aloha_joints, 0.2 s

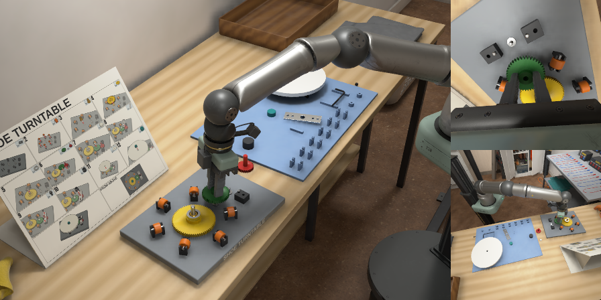R joints 27 69 52 46 -49 76 9, 755 -113 73, 9 0 -100, 1 100 0, 22. Torso joints 464. Base. Camera 1254 827 1003, -39 -69 -61, -87 50 -1
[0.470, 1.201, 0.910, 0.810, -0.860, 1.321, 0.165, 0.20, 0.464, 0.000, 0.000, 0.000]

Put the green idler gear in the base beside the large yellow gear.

[0.472, 1.203, 0.909, 0.813, -0.860, 1.317, 0.165, 0.00, 0.464, 0.000, 0.000, 0.000]
